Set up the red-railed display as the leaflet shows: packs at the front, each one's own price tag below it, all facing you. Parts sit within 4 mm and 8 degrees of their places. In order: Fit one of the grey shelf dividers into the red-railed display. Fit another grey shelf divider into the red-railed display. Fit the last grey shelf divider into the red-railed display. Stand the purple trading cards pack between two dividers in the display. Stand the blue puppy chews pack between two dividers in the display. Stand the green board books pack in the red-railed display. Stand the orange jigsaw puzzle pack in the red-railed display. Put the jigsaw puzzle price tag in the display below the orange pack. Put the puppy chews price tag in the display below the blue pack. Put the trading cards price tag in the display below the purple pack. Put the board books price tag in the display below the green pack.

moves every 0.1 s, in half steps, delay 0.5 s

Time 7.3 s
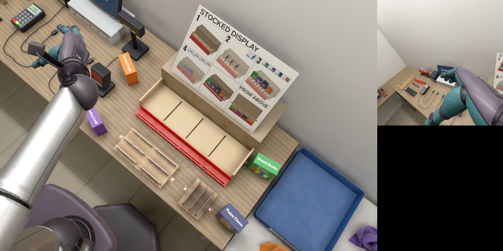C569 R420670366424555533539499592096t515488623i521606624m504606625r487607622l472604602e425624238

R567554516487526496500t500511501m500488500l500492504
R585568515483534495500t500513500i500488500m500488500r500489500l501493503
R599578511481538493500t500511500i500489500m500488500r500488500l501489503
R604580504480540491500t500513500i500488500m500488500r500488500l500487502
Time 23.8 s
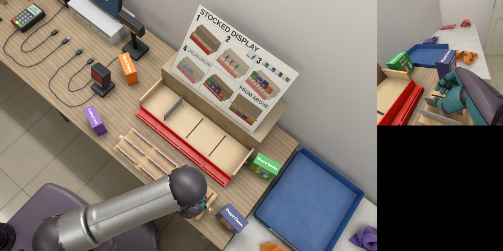C569 R527805291544571555578500437014t515532624i521561626m504561625r488562622l472563609e507686281

hold
hold
R500500500
hold
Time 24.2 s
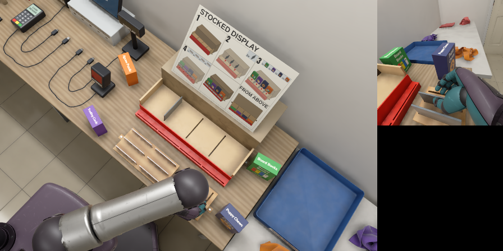C569 R528813290545571555577500437014t515532624i521561626m504561625r488562622l472563609e509695281

hold
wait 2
R498498500
hold
hold
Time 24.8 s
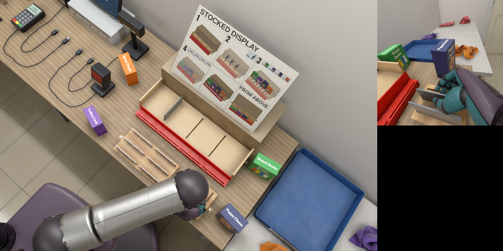C569 R528816290545571555577500437014t515532624i521561626m504561625r488562622l472563609e510700282

R496500501
R492500501t500505500i500494500m500495500r500494500l500496500
hold
Rt500505500i500493499m500495500r500494499l500496500
Rt500505500i499493499m500495500r500494499l500496500
Rt500504500m500495500r500495500l500496500
Rt500502499i500499499m500500499l500493500
Rt501507498i500498499m501500499r500499499
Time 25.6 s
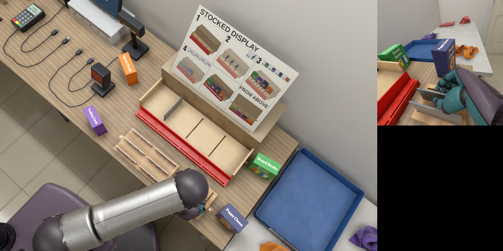C569 R527816291545571555577500437012t515533624i522560626m504560625r488561622l472563609e510700282

Rt501511496i500497498m501499499r500497499
Rt501512495i499495498m500498499l501500500
Rt501512496i499494498m500497499r501498499l501499500
Rr501496498
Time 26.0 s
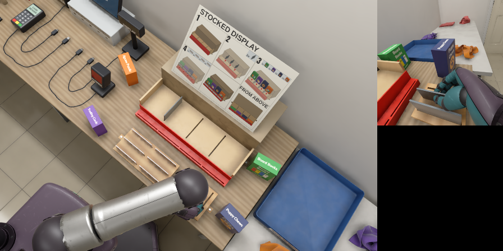C569 R527816291545571555577500437002t515537625i521553626m504554626r487554622l472557609e510700282

Rl500499500
Rr500498499
hold
hold
